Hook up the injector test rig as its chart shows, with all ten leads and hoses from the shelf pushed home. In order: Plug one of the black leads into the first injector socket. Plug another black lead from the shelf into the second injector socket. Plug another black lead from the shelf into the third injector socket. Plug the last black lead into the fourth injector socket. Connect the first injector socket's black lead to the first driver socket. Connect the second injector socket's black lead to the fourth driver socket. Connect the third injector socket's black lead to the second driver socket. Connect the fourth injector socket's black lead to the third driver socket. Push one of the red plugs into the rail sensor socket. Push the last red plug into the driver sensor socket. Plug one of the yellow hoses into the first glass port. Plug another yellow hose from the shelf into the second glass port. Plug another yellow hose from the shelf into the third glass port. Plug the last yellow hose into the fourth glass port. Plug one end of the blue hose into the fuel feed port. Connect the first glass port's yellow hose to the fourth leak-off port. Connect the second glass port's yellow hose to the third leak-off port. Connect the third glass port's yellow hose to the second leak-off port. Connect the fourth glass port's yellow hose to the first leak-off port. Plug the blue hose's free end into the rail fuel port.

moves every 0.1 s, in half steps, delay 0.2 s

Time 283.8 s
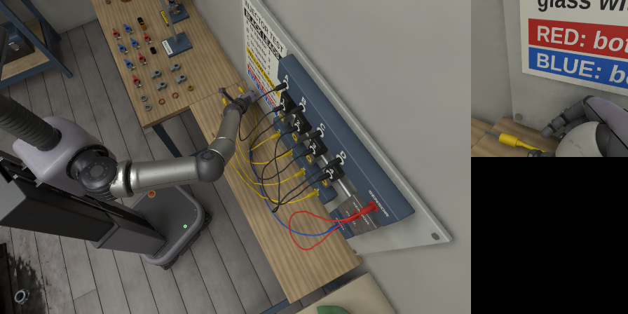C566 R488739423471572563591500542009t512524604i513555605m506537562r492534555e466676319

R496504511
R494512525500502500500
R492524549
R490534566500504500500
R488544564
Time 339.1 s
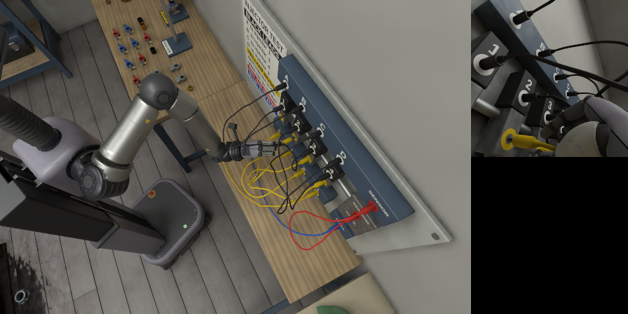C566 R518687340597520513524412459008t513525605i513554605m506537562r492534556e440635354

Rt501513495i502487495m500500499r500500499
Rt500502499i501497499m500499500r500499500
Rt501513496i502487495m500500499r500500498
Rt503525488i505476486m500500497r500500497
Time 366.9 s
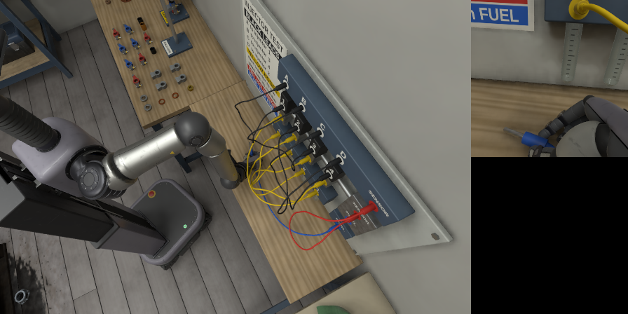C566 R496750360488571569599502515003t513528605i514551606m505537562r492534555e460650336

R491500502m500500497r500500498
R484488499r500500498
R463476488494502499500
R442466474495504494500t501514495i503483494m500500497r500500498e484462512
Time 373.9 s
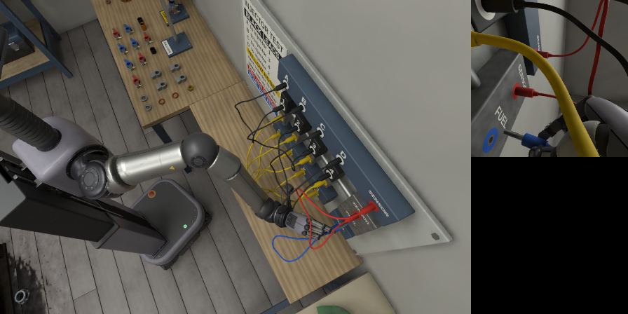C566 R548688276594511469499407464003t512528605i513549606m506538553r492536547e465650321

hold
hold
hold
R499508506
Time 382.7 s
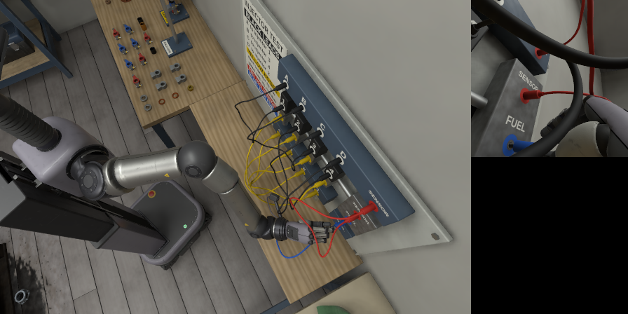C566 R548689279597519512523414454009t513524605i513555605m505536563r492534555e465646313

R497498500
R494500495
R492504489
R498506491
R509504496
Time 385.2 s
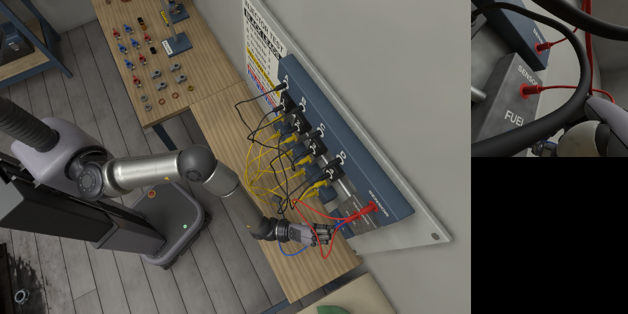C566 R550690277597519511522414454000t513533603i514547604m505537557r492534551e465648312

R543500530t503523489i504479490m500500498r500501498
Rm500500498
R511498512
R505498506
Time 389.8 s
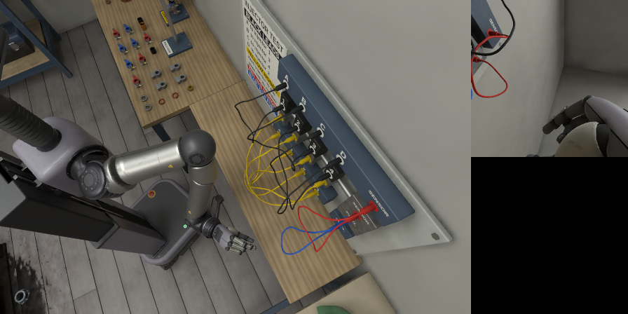C566 R495706269591533473516415450018t513518605i513561605m506537562r492534555e464649322

done
